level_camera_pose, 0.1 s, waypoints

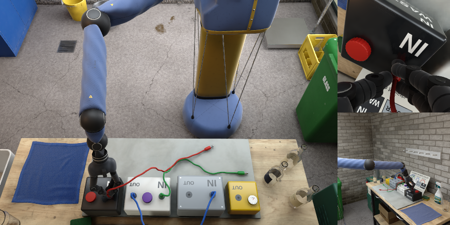R -288 1120 313, 0 89 -46, 91 19 37, 0, tips 0 -13 176, 15 5 178, -15 13 179. Base. Camera 1283, -2 85 53, 100 2 0
R428780328500589454591519537000t500500500i500500500m500500500 B500500500

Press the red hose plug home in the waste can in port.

Rt500505498i500498498m500494498
